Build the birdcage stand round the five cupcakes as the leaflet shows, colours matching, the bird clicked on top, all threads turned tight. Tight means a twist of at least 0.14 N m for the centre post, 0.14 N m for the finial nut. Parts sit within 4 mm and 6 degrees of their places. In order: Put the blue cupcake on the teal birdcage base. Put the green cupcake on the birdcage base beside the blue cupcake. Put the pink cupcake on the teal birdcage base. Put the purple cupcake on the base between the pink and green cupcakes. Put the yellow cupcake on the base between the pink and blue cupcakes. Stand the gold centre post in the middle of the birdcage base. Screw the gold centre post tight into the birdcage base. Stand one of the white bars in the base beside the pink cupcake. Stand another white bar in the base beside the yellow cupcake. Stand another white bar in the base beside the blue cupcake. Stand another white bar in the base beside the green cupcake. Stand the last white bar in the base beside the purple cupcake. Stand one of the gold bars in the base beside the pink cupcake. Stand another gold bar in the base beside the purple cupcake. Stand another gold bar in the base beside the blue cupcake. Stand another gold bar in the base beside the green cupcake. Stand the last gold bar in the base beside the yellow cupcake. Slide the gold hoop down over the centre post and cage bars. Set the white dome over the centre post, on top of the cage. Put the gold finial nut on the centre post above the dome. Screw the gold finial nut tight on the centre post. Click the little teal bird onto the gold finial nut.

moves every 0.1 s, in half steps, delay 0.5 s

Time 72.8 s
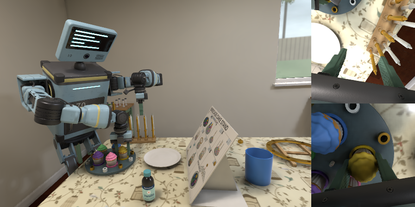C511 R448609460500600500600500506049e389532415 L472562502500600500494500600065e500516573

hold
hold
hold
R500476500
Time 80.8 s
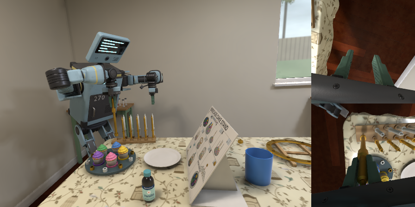C511 R426549519500600500599500512015e373500463 L494564586500600501516499599039e504517661

R510470391e471500496 L577514579503560499500
R509490390e476510495 L574522580504560500500
R511496389e479506496 L577514579503560499500
R509528399e487516495 L574520580504560500500
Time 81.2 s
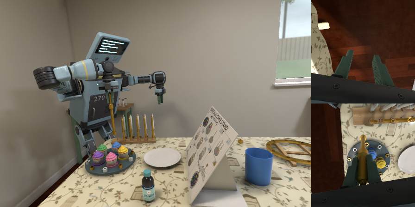C511 R428542500500600500599500512015e364499460 L508568601499600503551498586039e500518674

R508552414 L575516578504560497500
R505574442 L575518578504560497500
R503576472 L577514579504560497500
R502562492500500500500 L575516578504560497500
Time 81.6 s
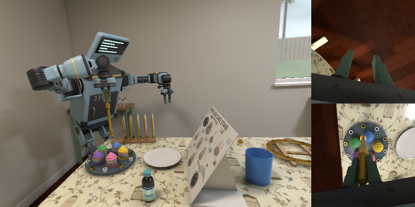C511 R430537473500600500599500512015e356501459 L526572620501600505586497552039e492517687

R502542501 L575516578502560496500
R501520503 L575516578502558496500
L575516578502558496500
L573516573502558496500
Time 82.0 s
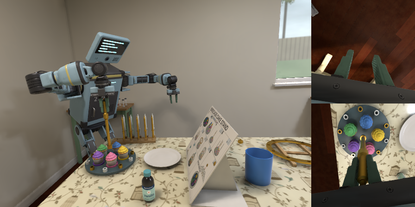C511 R431551460500600500599500512015e354507457 L542575636505600506599495510039e489518691

R500498500 L568514566502554496500e516502481
L554512552501544498500e514498480
L539508538501532498500
L521504520501518498500
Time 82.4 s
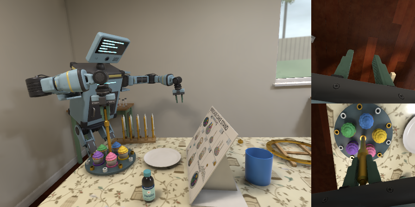C511 R431557460500600500599500512015e354510457 L559579653509600504594493468039e488519692

L508500506
hold
hold
hold
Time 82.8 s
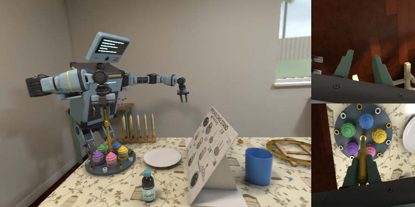C511 R431557460500600500599500512015e354510457 L570582665511599501579492439039e491519688

hold
L501500498
hold
hold
hold
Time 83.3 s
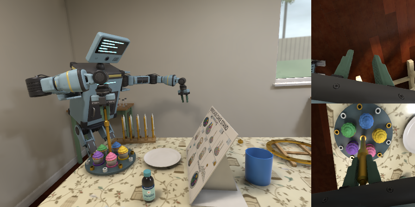C511 R431557460500600500599500512015e354509457 L571582666511599501577491437039e492519687

hold
R501500498
R501502498
R501504498
R500504500
R500506500
R500508500
R500510500
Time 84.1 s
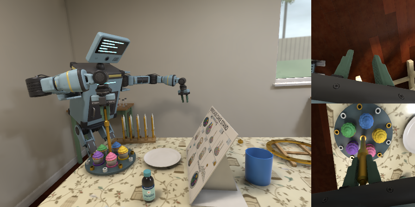C511 R431557459500600500599500512015e354509457 L572582666511599500577491437039e492519687

R500510500
R500510500
R500510500
R501498498
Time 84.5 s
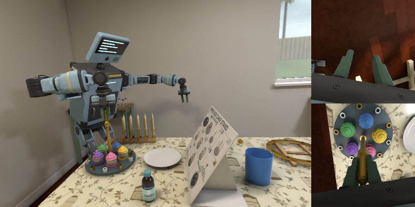C511 R431558459500600500599500512015e354510457 L572582666511599500577491437039e492519687

hold
hold
hold
hold
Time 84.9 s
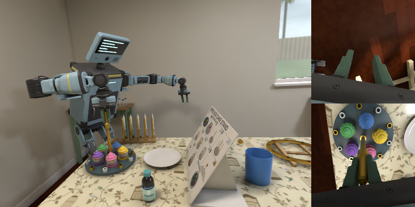C511 R431560459500600500599500512015e354511457 L572582666511599500577491437039e492519687

hold
R502496496
hold
hold
R501496498502544501500
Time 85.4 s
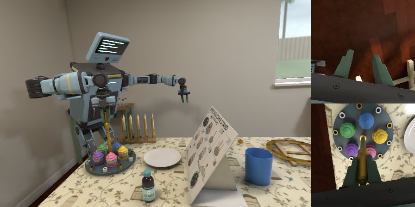C511 R431560459500600500599500512015e354511457 L572582666511599500577491437039e492519687

R501496498500590500500
R501496498500610500500
R501496498500610500500e500496500
R501496498501610503500
R501496498501612503500
R501496498501612503500e502492501
R503498499501612503500
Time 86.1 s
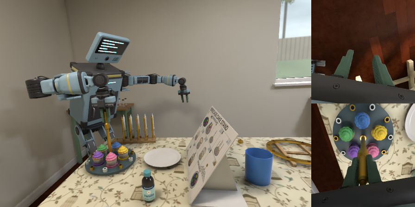C511 R431560459500600500598500481015e353511457 L572582666511599500577491437039e492519687

R503498499501610503500
R503498499501612503500
R504498497501612503500e502492501
R504498497501612503500
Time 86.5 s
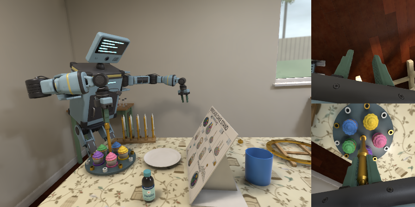C511 R431560460500600500554499416015e353511457 L571582666511599500577491437039e492519687

R504498497501612503500
R504498497501612503500
R504498497501612503500
R504498497501612503500e502494501
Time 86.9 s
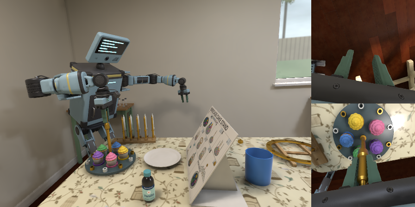C511 R431560460500600500476500403015e353510457 L571582666511599500577491437039e492519687

R504498497502610501500
R504498497502610501500
R504498497502612501500e502492501
R502498496502612501500
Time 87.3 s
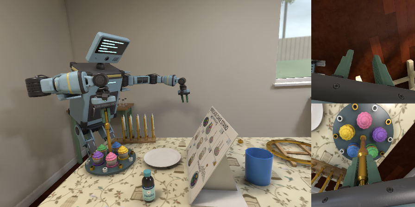C511 R431560460500600499413500451015e353510457 L571582666511599500577491437039e492519687

R502498496502612501500
R502498496502604501510
R502498496502566501500
R501498498502526501500
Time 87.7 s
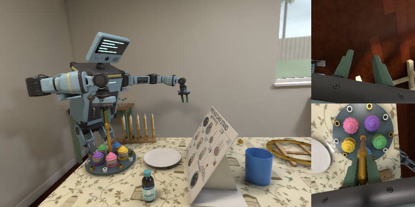C511 R431560460500600499404501529015e353509457 L571582666511599500577491437039e492519687

hold
hold
hold
hold
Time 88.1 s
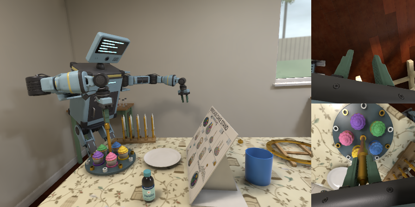C511 R431560459501600499459501591024e354508457 L572582666511599500577491437039e492519687

hold
R500498500500454500500
R500498500500408500500e502494501
R500500500500390500500
R500500500501388498500
R498502499501386498500
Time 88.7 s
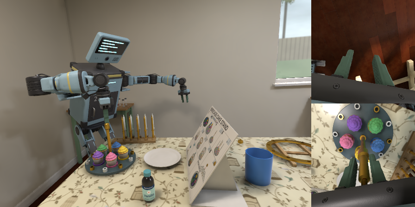C511 R431560459500600500463500593025e354508457 L572582666511599500577491437039e492519687

R499500497501388498500
R500500500500388500500
R502500501500388500500e500500500
R500500500501386498500
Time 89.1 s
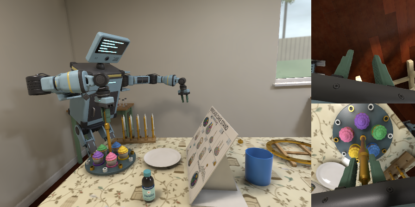C511 R431560459500600500421500562025e354508457 L572582666512599500577491437039e492519687

R500498500501386498500
R500500500500388500500e500500500
R500500500500388500500
R500500500501388498500
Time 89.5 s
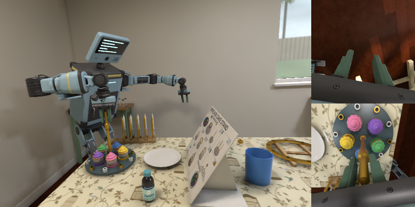C511 R431560459500600500401500484025e354510457 L572582666511599501577491437039e492519687

R500500500501388498500
R500500500500388500500e500500500
R500500500500388500500
R500500500501388498500
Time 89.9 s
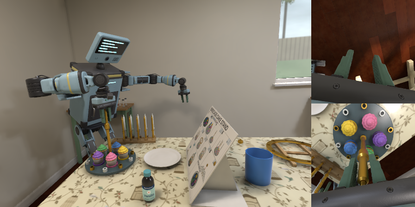C511 R431560459500600500446500416025e354510457 L572582666511599500577491437039e492519687

R501500498501388498500
R500500500500388500500e502496501
R500500500500388500500
R500498500501388498500
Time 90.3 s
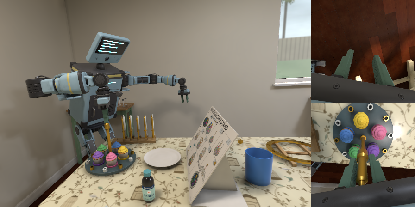C511 R431560459500600500535500406025e354510457 L572582666511599501577491437039e492519687

R498502499502388501500
R500500500500388500500
R502500501500388500500e500498500
R500500500501388498500
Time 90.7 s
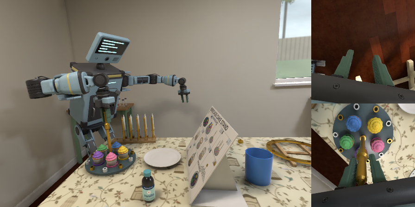C511 R431560459500600500589500454025e354511457 L572582666511599501577491437039e492519687

R500500500501388498500
R500500500500388500500
R500500500500396500500
R500500500500434500500
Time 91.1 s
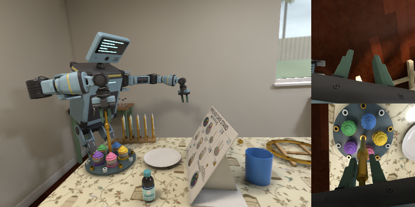C511 R431560459500600500590500544025e354512457 L572582665511599501577491437039e492519687

hold
R500500500500496500500
R500500500500500500475
Re500494500
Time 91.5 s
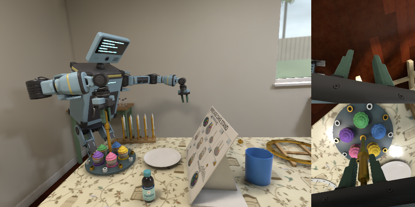C511 R431560459500600500538500593025e354512457 L572582666511599500577491437039e492519687

hold
hold
R499500497500508500500
R499500497500546500500
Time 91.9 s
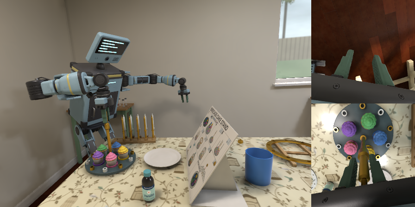C511 R431560459500600500509500600025e354513457 L572582666511599500577491437039e492519687

R499500497500588500500
R499500497500610500500e502492501
R499500497499614502500
R501500498499614502500
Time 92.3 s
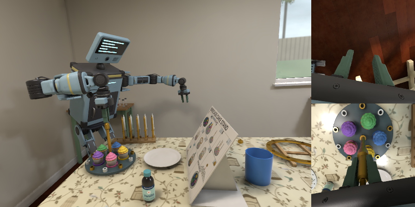C511 R431560460500600500509500600015e354512457 L572582666511599500577491437039e492519687

R501500498499614502500
R500500500499614502500
R500500500499612502500e500494500
R501500498501612503500
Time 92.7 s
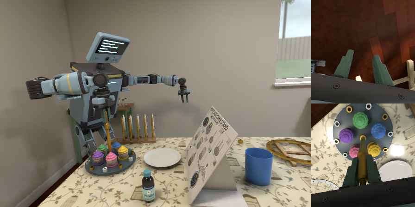C511 R431560459500600500559500581015e354512457 L572582666511599500577491437039e492519687

R503500499501612503500
R503500499501614503500
R503500499501614503500e502494501
R503500499501614503500
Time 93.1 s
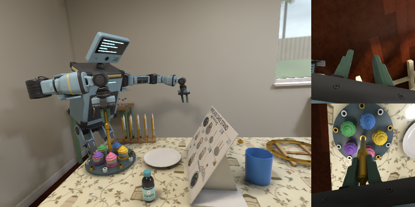C511 R431560459500600500600500500015e353511457 L571582665511599500577491437039e492519687

R503500499501612503500
R504500497501612503500
R504500497501614503500e506494501
R504500497501614503500
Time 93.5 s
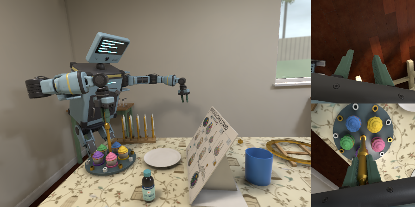C511 R431560459501600500575499433015e353511457 L571582666512599500577491437039e492519687

R504500497501614503500
R504500497501612503500
R504500496501612503500e508490502
R504500496501614503500
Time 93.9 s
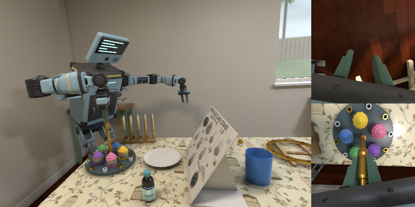C511 R431560460501600500500500400015e353511457 L571582666512599500577491437039e492519687

R503500495502614501500
R502500496502612501500
R503500495502614501500
R503500495502614501500e502492501
